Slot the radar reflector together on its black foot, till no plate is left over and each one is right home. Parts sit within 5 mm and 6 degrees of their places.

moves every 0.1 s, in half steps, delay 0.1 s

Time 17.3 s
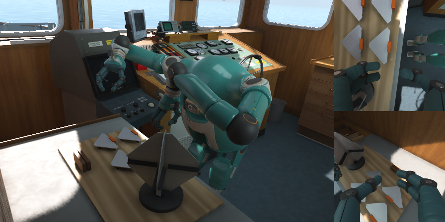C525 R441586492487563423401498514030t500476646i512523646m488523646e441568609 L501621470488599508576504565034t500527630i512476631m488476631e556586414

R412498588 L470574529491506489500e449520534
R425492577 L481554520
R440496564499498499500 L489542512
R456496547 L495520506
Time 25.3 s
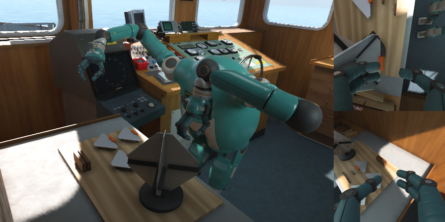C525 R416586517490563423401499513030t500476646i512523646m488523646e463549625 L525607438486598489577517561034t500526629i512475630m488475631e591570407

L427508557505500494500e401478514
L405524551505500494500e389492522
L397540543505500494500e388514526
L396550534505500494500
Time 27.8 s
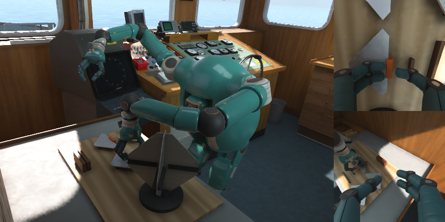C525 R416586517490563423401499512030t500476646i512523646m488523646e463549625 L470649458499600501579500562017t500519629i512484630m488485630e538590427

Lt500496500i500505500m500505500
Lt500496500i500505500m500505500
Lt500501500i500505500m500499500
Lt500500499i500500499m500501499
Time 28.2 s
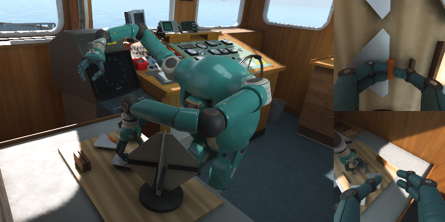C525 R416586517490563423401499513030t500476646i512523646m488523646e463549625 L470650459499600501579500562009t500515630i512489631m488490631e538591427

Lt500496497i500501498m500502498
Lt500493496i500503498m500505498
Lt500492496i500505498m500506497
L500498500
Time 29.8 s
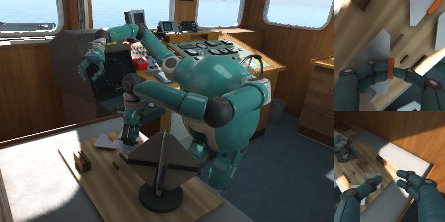C525 R416586517490563423401499512030t500476646i512523646m488523646e463549625 L473627453499600501522500598008t500515630i512490631m488490631e542579424

L515464473500442500500
L517466470500442500500
L522470468499444499500
L524472462499444499500
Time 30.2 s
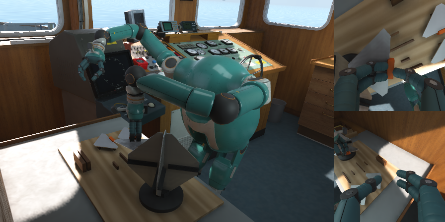C525 R416586517490563423401499512030t500476646i512523646m488523646e463549625 L477619447499600500480500598008t500515630i512490631m488490631e546575421

L527478460500448500500
L527488460500456500500
L522498468500472500500
L516504480500486500500
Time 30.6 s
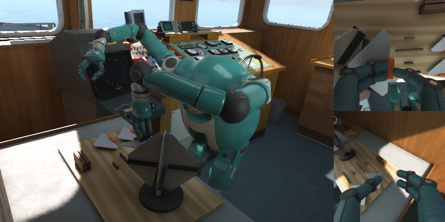C525 R416586517490563423401499512030t500476646i512523646m488523646e463549625 L482615439499600499445500583008t500515630i512490631m488490631e552572418

L509504487500494500500
L505502491500496500500t500492495m500508495
hold
hold
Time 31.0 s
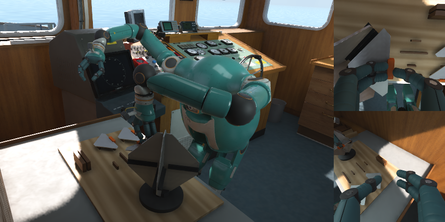C525 R416586517490563423401499512030t500476646i512523646m488523646e463549625 L485615435499600499438500579008t500515630i512490631m488490631e555573416

hold
L505512494
L511524488
L511526488
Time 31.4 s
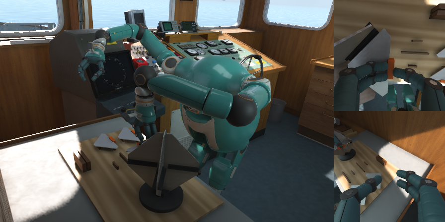C525 R416586517490563423401499513030t500476646i512523646m488523646e463549625 L486617435499600499438500579008t500515630i512490631m488490631e556573415

L505520494
L501512499
L500504500
hold
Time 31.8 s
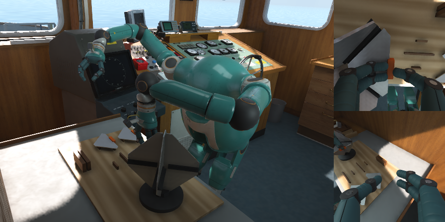C525 R416586517490563423401499513030t500476646i512523646m488523646e463549625 L487621433499600499438500579008t500515630i512490631m488490631e558576414

hold
L501502499t500496498i500503499m500504498
L501502499499500499500t500499500i500501500m500501500
L501502499494500495500t500502500i500498500m500498500
L500504500487500491500t500503500i500496500m500497500e482486510
L499504501483500486500t500505499i500495500m500495500e472472518
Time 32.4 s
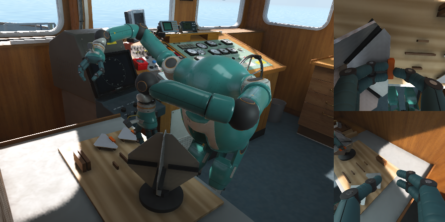C525 R416586517490563423401499513030t500476646i512523646m488523646e463549625 L487621433501600498438502579008t500515630i512490631m488490631e557575414

L500502500481500485500i500494500m500494500e472466521
L504500493488500489500
L509502487t500499500
L512502484
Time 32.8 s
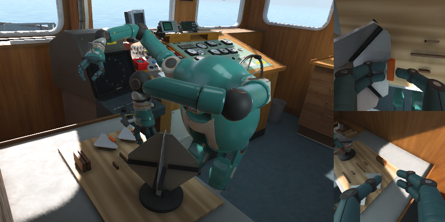C525 R416586518490563423401499513030t500476646i512523646m488523646e463549625 L487621432510599486439517578018t500520629i512484631m488484631e552570418

L511500486
hold
L503500497
Lt500498499
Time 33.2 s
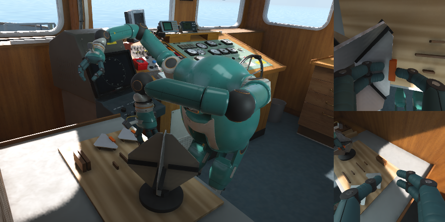C525 R416586517490563423401499513030t500476646i512523646m488523646e463549625 L489622430510599486439517578019t500520630i512483631m488483631e554570417

L501500499
L500498500t500501499i500496500m500496500
L495486509t500507501i500492500m500492500
L486474520499500501500t500508501i500493500e488472513
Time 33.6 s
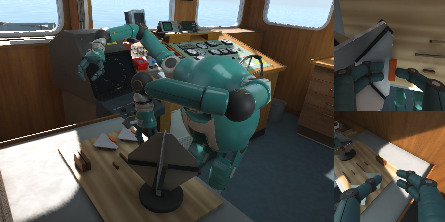C525 R416586517490563423401499512030t500476646i512523646m488523646e463549625 L489621430510599486439517578021t500520630i512482631m488482631e554570417

L476468532500510503500t500506500e481460520
L469470542503520503500t500502499e471468525
L457486558504534501500t500499499
L447504574506548503500
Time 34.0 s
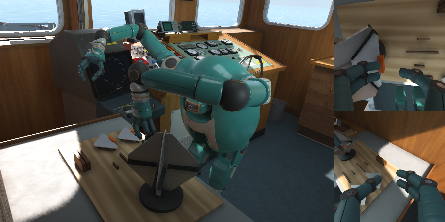C525 R416586517490563423401499513030t500476646i512523646m488523646e463549625 L484615438507599486447515584034t500527630i512476631m488475631e550564420

L443516578506556503500
L446522575506558503500
L451524572506558503500
L453526571507558501500
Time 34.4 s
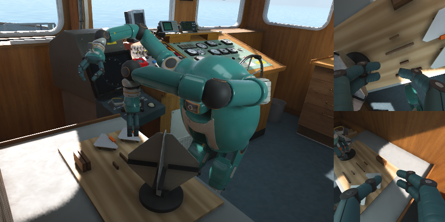C525 R416586517490563423401499513030t500476646i512523646m488523646e463549625 L470619456500599489491511599033t500525629i512476631m488475631e537567430

L454528567507558501500
L453530565507560501500
L453532565506560500500
L454534567506558497500
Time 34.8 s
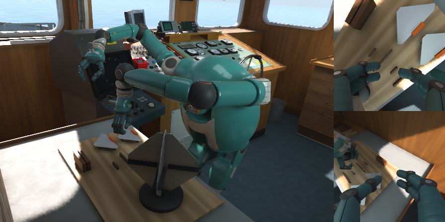C525 R416586517490563423401499513030t500476646i512523646m488523646e463549625 L461625469497600494529506595033t500525629i512476631m488475631e530571437

L451538569506558497500
L450542571506556497500
L455542565504548496500
L462536555503538497500
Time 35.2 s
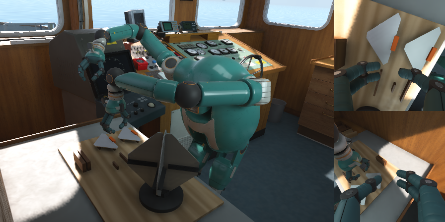C525 R416586517490563423401499513030t500476646i512523646m488523646e463549625 L450634485499600500568501573033t500525629i512476631m488475631e518578455

L472530539501528499500
L482524525500518500500
L492514512500508500500
hold
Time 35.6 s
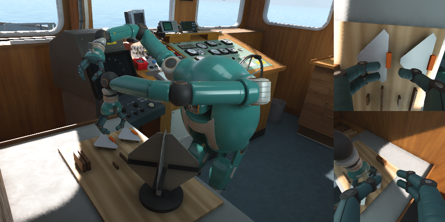C525 R416586517490563423401499513030t500476646i512523646m488523646e463549625 L446639491500600501578499562033t500525629i512476631m488475631e515581464

hold
L500500500
L500502500t500496500i500505500m500505500
L499514499t500495500
L499528499500502503500i500505500m500505500
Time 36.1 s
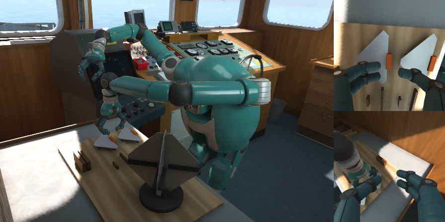C525 R416586517490563423401499513030t500476646i512523646m488523646e463549625 L445640491500600501578499562029t500524629i512477631m488477631e515581465

L499536499t500497500i500505500m500505500
L499534499t500498500i500505500m500505500
L499530501t500498500i500505500m500505500
L500524500t500497500i500505500m500505500
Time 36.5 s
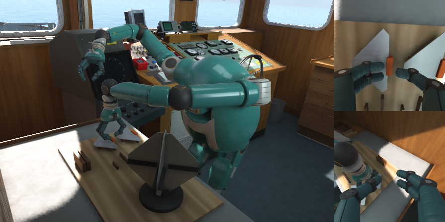C525 R416586517490563423401499513030t500476646i512523646m488523646e463549625 L445647491499600501579500562020t500520630i512483631m488483631e515585464

L500512500t500496500i500505500m500505500
L500504500t500496500i500505500m500505500
Lt500496500i500505500m500505500
Lt500496500i500505500m500505500
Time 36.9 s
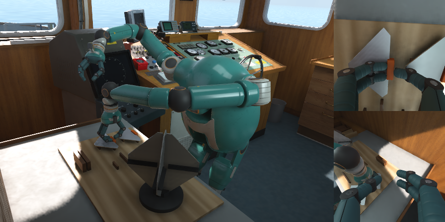C525 R416586517490563423401499513030t500476646i512523646m488523646e463549625 L445650491499600501579500562010t500516630i512489631m488489631e515586464

Lt500501500i500500499m500506500
Lt500499499i500502499m500501499
Lt500495496i500503497m500503497
Lt500491494i500506497m500504496
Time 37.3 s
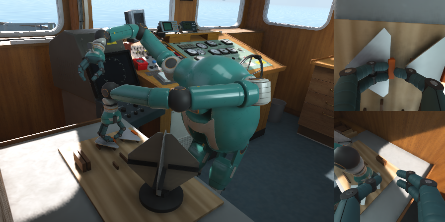C525 R416586517490563423401499513030t500476646i512523646m488523646e463549625 L445650491499600501579500562008t500516630i512491630m488491631e515586464

hold
L500498500t500491495i500507497m500506497
L500486500
L500472497500498500500
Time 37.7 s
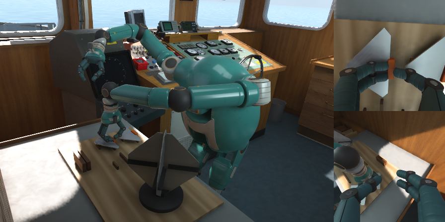C525 R416586517490563423401499513030t500476646i512523646m488523646e463549625 L445649491499600501579500562008t500516630i512491631m488491631e515586464

L499462480500488500500
L500458462499476501500
L500452439499462504500
L499448425499450504500
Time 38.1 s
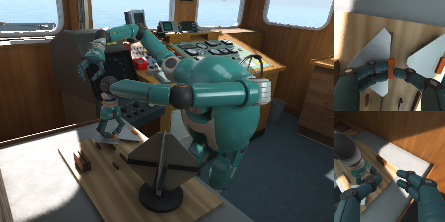C525 R416586517490563423401499512030t500476646i512523646m488523646e463549625 L445640483497600500567502574008t500516630i512491631m488491631e517581459

L502450419497444506500
L502456422496442507500
L501458426496442510500
L502460431498444511500
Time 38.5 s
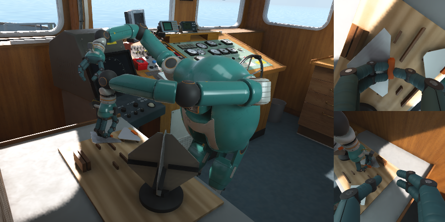C525 R416586517490563423401499512030t500476646i512523646m488523646e463549625 L445631468494600496535505593008t500516630i512491631m488491631e520576452

L504464432498444511500
L504466432498442511500
L504468435498442514500
L504468438499444516500
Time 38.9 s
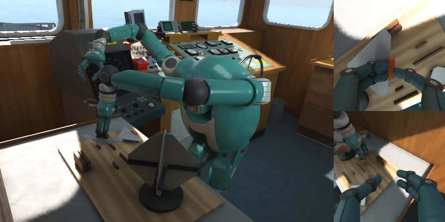C525 R416586517490563423401499512030t500476646i512523646m488523646e463549625 L446623454488599491492508599008t500516630i512491631m488491631e525572444

L505470436502444516500
L505470436502444516500
L507472438502444518500
L508474439502444518500
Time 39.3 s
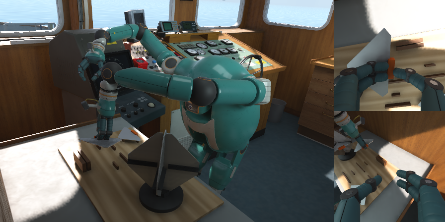C525 R416586517490563423401499512030t500476646i512523646m488523646e463549625 L447616440481597485452504588008t500516630i512491631m488491631e530568438

L509476437505446518500
L509476437508446518500
L511476436508444518500i500508495m500506497
L512478435508444518500
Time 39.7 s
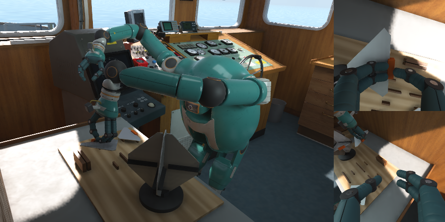C525 R416586517490563423401499512030t500476646i512523646m488523646e463549625 L449611426475595480421492561008t500516630i512491631m488491631e536566431

L516482433509446520500
L520484431511446521500
L523486431512446519500
L529490431513446518500
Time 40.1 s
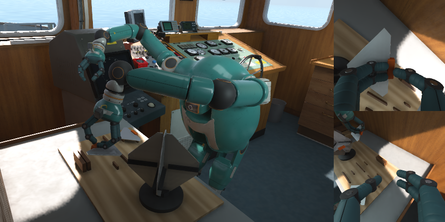C525 R416586517490563423401499512030t500476646i512523646m488523646e463549625 L453607411471592476406476523008t500516630i512491631m488491631e542565426

L537498431513446518500
L545504432515448517500
L553512440520448508500
L561518453525452499500
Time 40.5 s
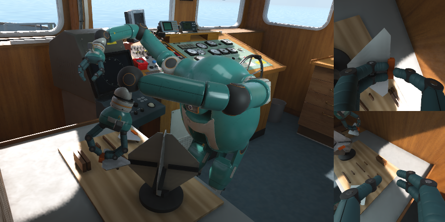C525 R416586517490563423401499512030t500476646i512523646m488523646e463549625 L463607395471592475409465477008t500516630i512491631m488491631e552567418

L557520471529458484500
L548522487532466472500
L537518502529474469500
L534518507523480472500
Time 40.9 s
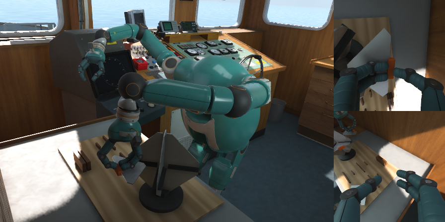C525 R416586517490563423401499513030t500476646i512523646m488523646e463549625 L474612392491599491416487448008t500516630i512491631m488491631e549568420

L529514510515484481500
L523512511507486490500
L516510509504492496500
L509506505503496497500
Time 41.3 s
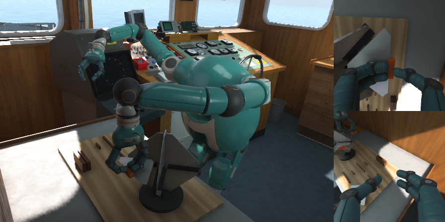C525 R416586517490563423401499512030t500476646i512523646m488523646e463549625 L479615394500600498420499439008t500516630i512491631m488491631e547569421

hold
hold
hold
L507502504500500503500
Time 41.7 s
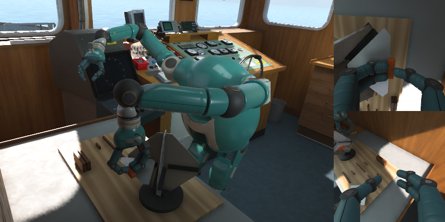C525 R416586517490563423401499513030t500476646i512523646m488523646e463549625 L480615395501600499421500439008t500516630i512491631m488491631e548569421

L512504508499500504500
L514506508497500506500
L513508509
L509514505500500503500
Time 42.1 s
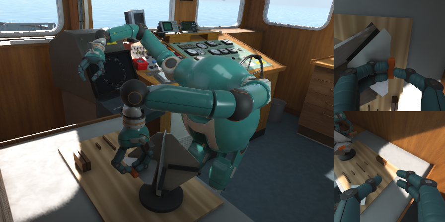C525 R416586517490563423401499512030t500476646i512523646m488523646e463549625 L482616396498600497421497439008t500516630i512491631m488491631e554570417

L503518503
L500520500
L500518500
L500512500
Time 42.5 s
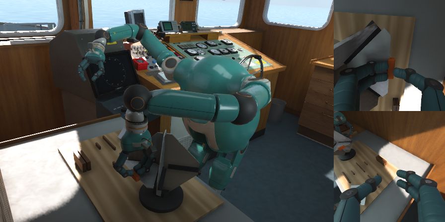C525 R416586517490563423401499512030t500476646i512523646m488523646e463549625 L483620397497600498421496439008t500516630i512491631m488491631e556572416

hold
hold
L501502501t500493497i500507496m500504499
Lt500498499i500502499m500501500
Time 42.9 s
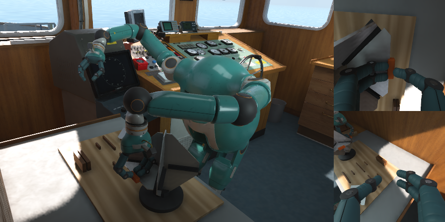C525 R416586517490563423401499513030t500476646i512523646m488523646e463549625 L483621397497600498421496439008t500516630i512491631m488491631e556573415

L500502500504500493500t500501500i500499500m500499500
L499502499509500484500t500502499i500497500m500497500
L497502497515500478500t500504499i500496500m500496500
L499502499518500478500t500505500i500494500m500495500
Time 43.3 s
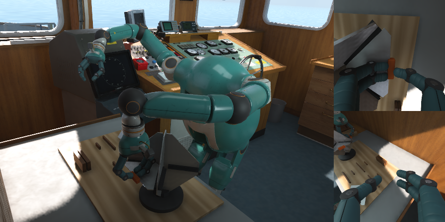C525 R416586517490563423401499513030t500476646i512523646m488523646e463549625 L483621397505600503421505439010t500517630i512490631m488490631e552573418

L506500505511500486500t500502500i500494500m500494500
L512500511504500493500t500499500
L516500509
L514502511
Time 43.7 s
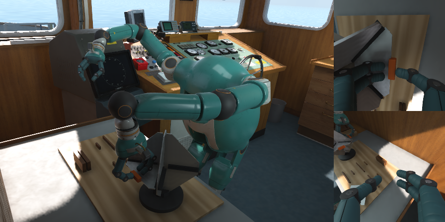C525 R416586517490563423401499512030t500476646i512523646m488523646e463549625 L484621398514599510422517439018t500519630i512484631m488484631e543573424

L509500505
L503500503
hold
Lt500498499
L501498499t500501499i500496500m500496500
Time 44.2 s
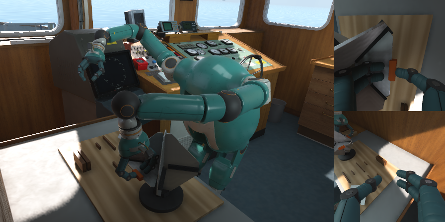C525 R416586517490563423401499513030t500476646i512523646m488523646e463549625 L486622399514599510422517439019t500520630i512483631m488483631e546573421

L491486492t500507500i500492500m500492500
L480468486500502503500t500508500
L471450487495512509500t500506500i500495500
L466438487486524515500t500502500
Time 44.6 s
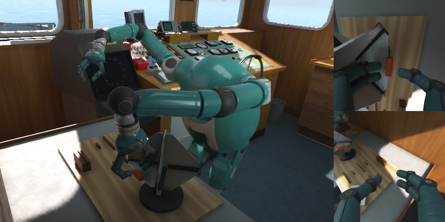C525 R416586517490563423401499513030t500476646i512523646m488523646e463549625 L483617398513599510421516441032t500526630i512477631m488477631e542571424

L462432494478534520500t500499500
L461432507474538525500t500499500
L460434525477542519500
L459438544482548508500
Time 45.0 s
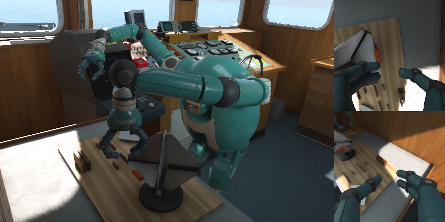C525 R416586517490563423401499512030t500476646i512523646m488523646e463549625 L475603397498600492408495462033t500526630i512475631m488475631e544563425

L462452566487552499500
L474466580489554495500
L486482585490554493500
L491494585491554492500
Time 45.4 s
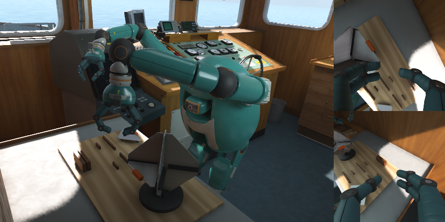C525 R416586517490563423401499513030t500476646i512523646m488523646e463549625 L468593412494598484400494501033t500526630i512475631m488475631e542557429

L496502584495556490500
L498508584495556490500
L501512581495556490500
L504516578497556489500
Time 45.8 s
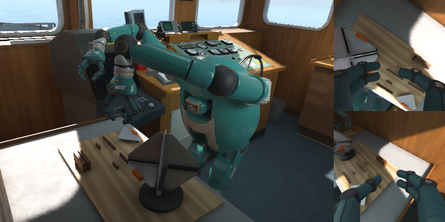C525 R416586517490563423401499512030t500476646i512523646m488523646e463549625 L467594430493598481409501541033t500526630i512475631m488475631e542556429

L504520575498554490500
L504522575500554492500
L504524575501556490500
L504526572501556490500
